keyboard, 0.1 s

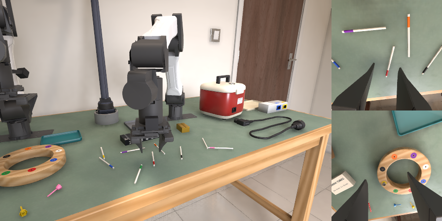R -399 159 478, -3 100 -3, 93 4 37, 75. L -41 242 482, 0 100 -2, 99 0 12, 45. Camera 276, 0 27 96, 100 0 0

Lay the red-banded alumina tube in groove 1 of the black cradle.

L> x9
